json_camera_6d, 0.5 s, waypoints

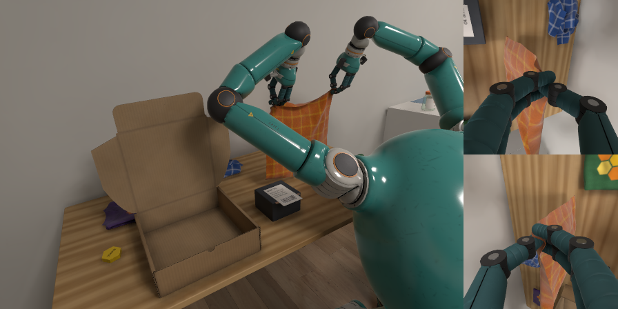R 402 -253 1027, -14 67 73, 46 70 -55, 0, tips 0 -4 145, 12 -2 146, -12 4 147. L 150 -180 915, -15 67 73, -44 -71 55, 0, tips 0 4 142, 12 8 141, -12 -1 145. Base. Camera 1362, -9 -92 -39
{"right": {"position": [0.402, -0.253, 1.027], "rotation": [0.878, -0.256, 0.405, 0.457, 0.698, -0.551], "gripper": 0.000, "thumb": [0.000, -0.004, 0.145], "index": [0.012, -0.002, 0.146], "middle": [-0.012, 0.004, 0.147]}, "left": {"position": [0.150, -0.180, 0.915], "rotation": [-0.886, 0.239, -0.398, -0.440, -0.707, 0.554], "gripper": 0.000, "thumb": [0.000, 0.004, 0.142], "index": [0.012, 0.008, 0.141], "middle": [-0.012, -0.001, 0.145]}, "base": [0.000, 0.000, 0.000]}

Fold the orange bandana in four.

{"right": {"position": [0.402, -0.265, 1.049], "rotation": [0.878, -0.256, 0.404, 0.458, 0.698, -0.551], "gripper": 0.000, "thumb": [0.000, 0.023, 0.127], "index": [0.012, -0.021, 0.134], "middle": [-0.012, -0.020, 0.134]}, "left": {"position": [0.150, -0.191, 0.937], "rotation": [-0.883, 0.216, -0.416, -0.434, -0.711, 0.553], "gripper": 0.000, "thumb": [0.000, -0.014, 0.130], "index": [0.012, 0.017, 0.135], "middle": [-0.012, 0.018, 0.134]}, "base": [0.000, 0.000, 0.000]}
